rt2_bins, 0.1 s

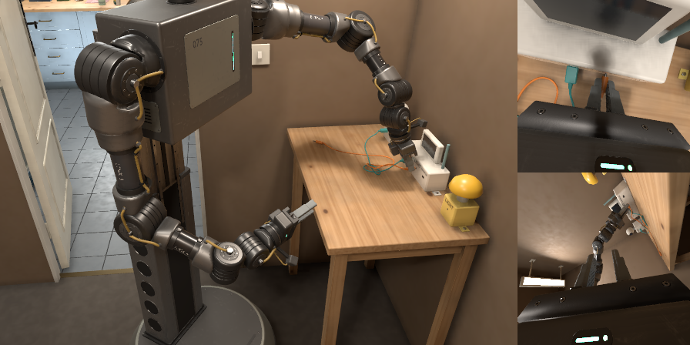R 365 78 119, 38 91 19, -31 31 -90, 30. L 536 551 51, 34 23 -91, 57 -82 0, 10. Base. Camera 721 -839 849, -41 74 -53, 87 49 0

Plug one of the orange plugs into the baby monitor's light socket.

0 128 128 128 128 128 128 186 130 130 128 128 128 128 254 128 128 128
